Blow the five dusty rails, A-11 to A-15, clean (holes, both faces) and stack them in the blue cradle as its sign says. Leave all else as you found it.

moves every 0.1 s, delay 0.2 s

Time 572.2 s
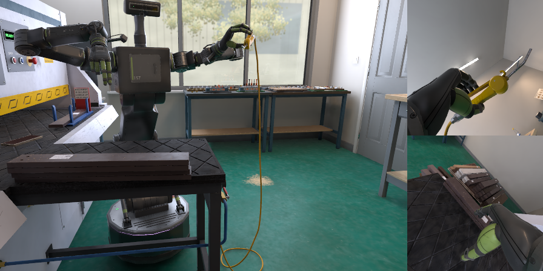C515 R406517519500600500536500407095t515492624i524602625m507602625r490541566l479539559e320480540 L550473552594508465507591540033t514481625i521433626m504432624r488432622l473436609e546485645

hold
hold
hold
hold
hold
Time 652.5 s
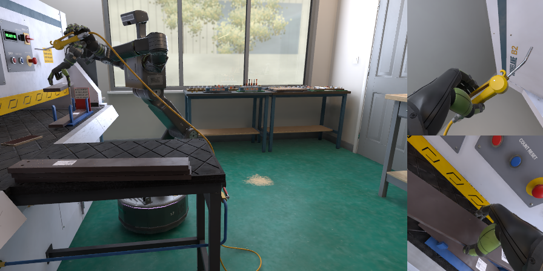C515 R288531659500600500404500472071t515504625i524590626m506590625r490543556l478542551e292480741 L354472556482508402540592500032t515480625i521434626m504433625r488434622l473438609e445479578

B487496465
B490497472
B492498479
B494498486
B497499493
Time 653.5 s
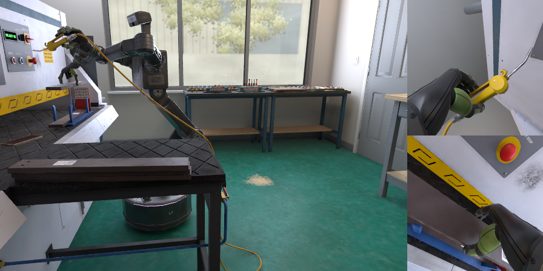C515 R288531681500600500401500485071t515504625i524590626m506590625r490543556l478542551e303480762 L340473570469508405540592495032t515480625i521434626m504433625r488434622l473438609e433479580

hold
hold
hold
hold
hold
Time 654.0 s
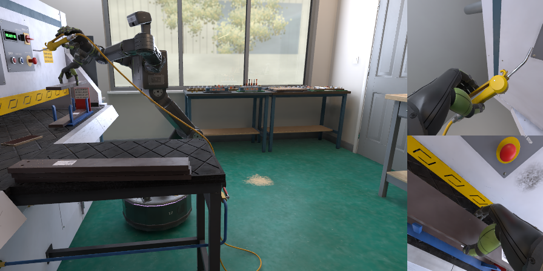C515 R288531681500600500401500485071t515504625i524590626m506590625r490543556l478542551e303480762 L340473571469508405540592495032t515480625i521434626m504433625r488434622l473438609e433479580

hold
R498502502
R494508504500500501500
R490518505
R488528506500501501500
R490538507
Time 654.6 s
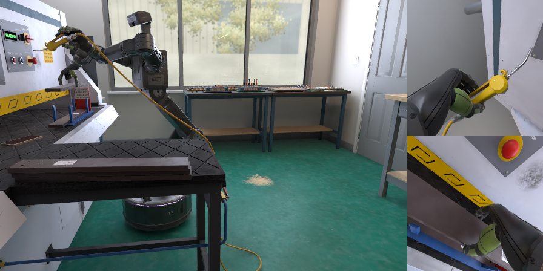C515 R285535682499600500401499485071t515504625i524590626m506590625r490543556l478542551e303482763 L340473571469508405540592495032t515480625i521434626m504433625r488434622l473438609e433479580

R493542506499500501500e497521503
R497539505e498518500
R500534504e498516499
R502531503e499517495
R501531502e499517495 Le499501500
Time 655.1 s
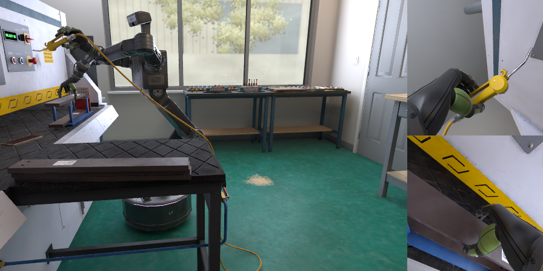C515 R282557685498600500401498486071t515504625i524590626m506590625r490543556l478542551e301493764 L340473571469508405540592495032t515480625i521434626m504433625r488434622l473438609e433479580

R501534502e498520494
R500531501e499516494 Le498497500
R501530504e500515495
R500521504
R500512505
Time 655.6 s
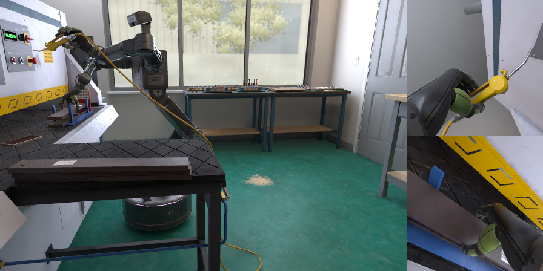C515 R282576685498600500401498486071t515504625i524590626m506590625r490543556l478542551e301502761 L340473571469508405540592495032t515480625i521434626m504433625r488434622l473438609e433479580

R500505507
R500502507
R500501508
hold
hold
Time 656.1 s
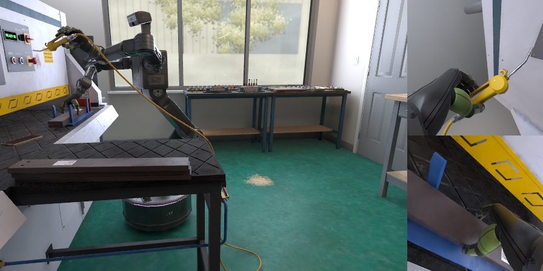C515 R282579686498600499401498485071t517504625i524590626m507590625r490543556l478542551e301504762 L341473570469508405540592495032t515480625i521434626m504433625r488434622l473438609e433479580

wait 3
R499502506t499519499i499492500m499490499
Rt499500500i499500500m500499500
Rt500498500i500502500m500502500
R499501506t499497500i500504500m500504500
Rt499494500i500509500m500510500r500499502l500499501
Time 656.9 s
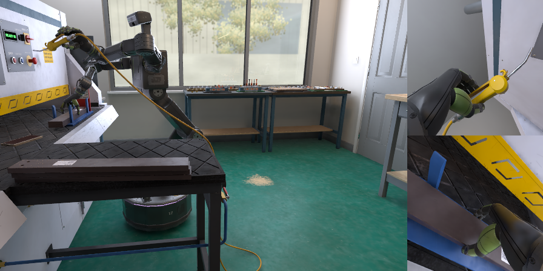C515 R282580687498600499401498485073t518501625i524590626m507590625r490543556l478542551e301504763 L340473571469508405540592495032t515480625i521434626m504433625r488434622l473438609e433479580

Rt498493500i500506500m499508500r500496504l501497503
Rt498495500r500499505l501498505
Rt499499500i499500500r500499503
R501497501t499501500i499501499r500500506l500500502
R501494501l500501503
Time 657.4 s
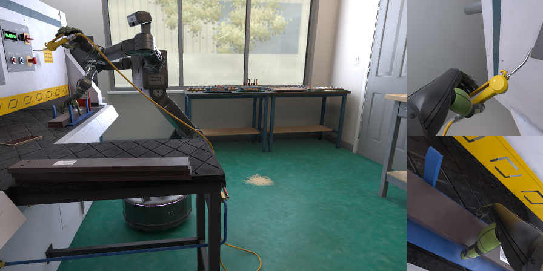C515 R281580687498600500401498486090t516493625i524598626m507599625r490541560l478539555e301505763 L340473571469508405540592495032t515480625i521434626m504433625r488434622l473438609e433479580

R501486501t499497500i500504500m500503500r500500504
R500477501r500500502l500500503
R500467501e499482504
R501459501e501478503
R502453503l501500501e502477508
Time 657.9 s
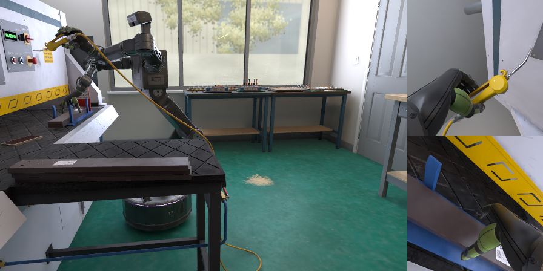C515 R281573687498600500401498486095t515492624i524602625m507602625r490540566l478540559e301500765 L340473571469508405540592495032t515480625i521434626m504433625r488434622l473438609e433479580

R506451508500498500500e504476513
R510451514500496500500
R515455521501495499500
R518459525501493499500
R521460528500492499500
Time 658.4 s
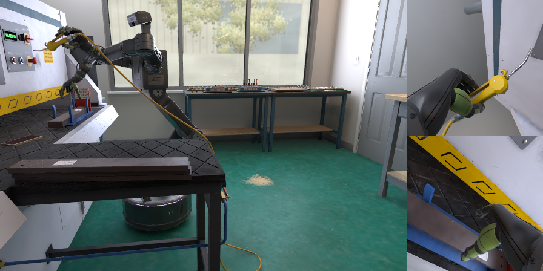C515 R285548691498600500402498482096t515491624i524602625m507602625r490540566l479539560e304488774 L340473570469508405540592495032t515480625i521434626m504433625r488434622l473438609e433479580

R523460530500491499500
R523461531500491499500e520488537
R521463529500492499500
R519467525500493499500
R515474520501494499500
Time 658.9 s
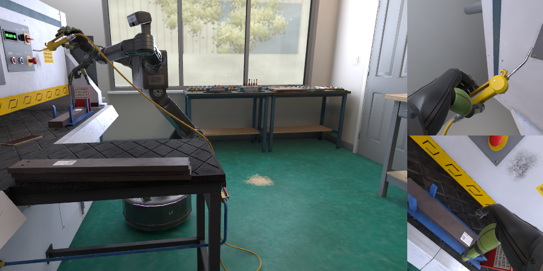C515 R296527707499600499405499468096t515491624i524602626m507602625r490540566l479539560e313482794 L340472571469508405540592495032t515480625i521434626m504433625r488434622l473438609e433479580

R510482513500496499500
R505490507500498499500
hold
R501499501
hold
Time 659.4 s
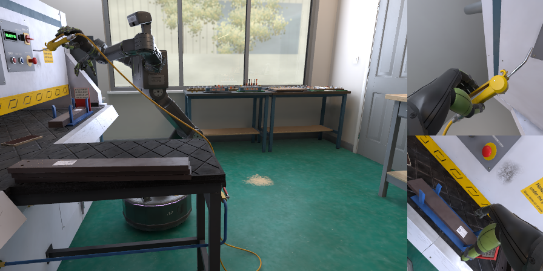C515 R302517714500600500408500460096t515491624i524602626m507602625r490540566l479539560e318481800 L340473571469508405540592495032t515480625i521434626m504433625r488434622l473438609e433479580

hold
hold
R502498504 L499500504499501499500t498483496i500507498m500504498
R502496509500501500500 L496503508498503497500t499473493i499512497m500506498r500503499
R503494517500502500500 L490507515497506495500t501462487i499517494m500509496r500504499
R505492525500503500500 L485510521496509493500i499517494r500504499
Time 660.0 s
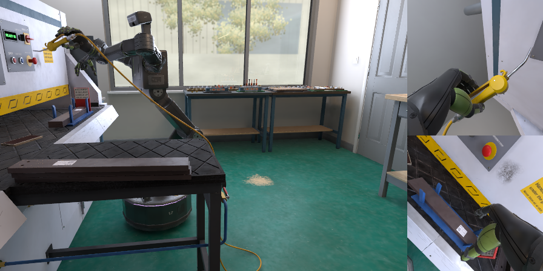C515 R302517716500600500408500461096t515491624i524602626m507602625r490540566l479539560e319482801 L339473572467507406541591493028t514478625i521434626m504434625r488435621l473438609e433479580

R506490531500504501500 L481512526495511491500t506469489i500517494m500509496r500505499l500501500
R506490534500504500500 L479514529495512489500e492504499
R505489536500504500500 L477515531494513489500t508469489m501509497e489503500
R506489536500505500500 L477516530494514489500e488499502
R507489536500505500500 L478515529494513489500e488495502
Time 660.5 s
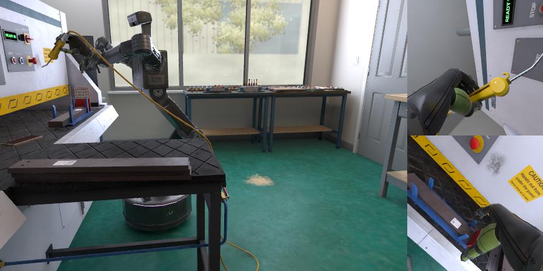C515 R305512732499600499406499467096t515491624i524602626m507602625r490540566l479539560e329488813 L328481585451506413553581476022t512474624i522437625m504437624r488437621l473439609e428480580

R506489535501504500500 L478515528495513489500e487495503
R506489535501504499500 L478515529495513489500e485495504
R506489535500504499500 L478515529495513489500e487494503
R506489535500505500500 L478515529495514490500t506467488m500507497r500504499e486501502
R506489535501505500500 L477515529494514490500e485503502
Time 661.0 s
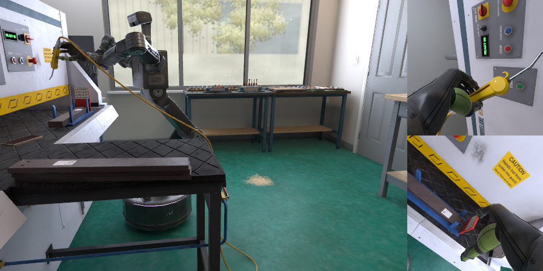C515 R308506751500600499403500475096t515491624i524602626m507602625r490540566l479539560e341497822 L315490602433510426560565454022t513474624i522437625m504437624r488437621l473439609e421477581

R507489535501504500500 L477515528494513489500
R506489534500504500500 L478515527495513489500
R505491530500504500500 L481518524496512491500
R505492525501503500500 L485524520496509492500
R504494516501502500500e509502503 L490528513497506495500e484504503
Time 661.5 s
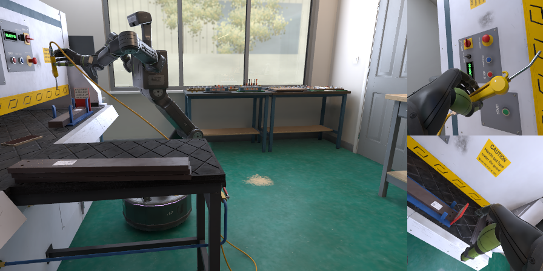C515 R312501769500600499401500483096t515491624i524602626m507602625r490540566l479539560e349506826 L302499617420517442558547434022t514474625i522437625m504437624r488438621l473439609e412477583

R502496508e508498503 L494529507499504497500
R501498503 L498523503
L501515500t506467487i498517494r500504499
L502506500
hold
